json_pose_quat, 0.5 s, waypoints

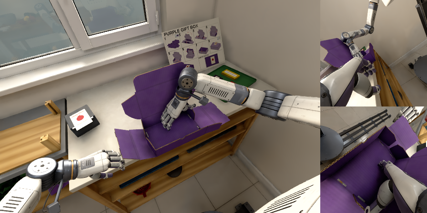R 537 -64 881, 11 -36 -93, -9 93 -37, 96, tips 15 -36 106, 21 130 107, 4 130 109, -13 131 104, -31 125 83. L 434 287 890, -1 -36 -93, 3 93 -36, 40, tips 14 -20 124, 21 -74 125, 4 -74 125, -12 -75 122, -27 -77 109. Base. Camera 157 180 1440, 65 -24 -72, -43 -90 -9
{"right": {"position": [0.537, -0.064, 0.881], "rotation": [0.048, -0.056, 0.980, -0.185], "gripper": 0.096, "thumb": [0.015, -0.036, 0.106], "index": [0.021, 0.130, 0.107], "middle": [0.004, 0.130, 0.109], "ring": [-0.013, 0.131, 0.104], "little": [-0.031, 0.125, 0.083]}, "left": {"position": [0.434, 0.287, 0.890], "rotation": [0.001, -0.014, -0.983, 0.184], "gripper": 0.040, "thumb": [0.014, -0.020, 0.124], "index": [0.021, -0.074, 0.125], "middle": [0.004, -0.074, 0.125], "ring": [-0.012, -0.075, 0.122], "little": [-0.027, -0.077, 0.109]}, "base": [0.000, 0.000, 0.000]}

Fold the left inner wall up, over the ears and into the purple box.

{"right": {"position": [0.537, -0.067, 0.867], "rotation": [0.039, -0.064, 0.975, -0.208], "thumb": [0.014, -0.032, 0.109], "index": [0.022, 0.130, 0.106], "middle": [0.008, 0.132, 0.111], "ring": [-0.012, 0.131, 0.104], "little": [-0.030, 0.125, 0.083]}, "left": {"position": [0.469, 0.228, 0.967], "rotation": [0.003, -0.014, -0.995, 0.098], "thumb": [0.015, -0.020, 0.124], "little": [-0.028, -0.077, 0.109]}}
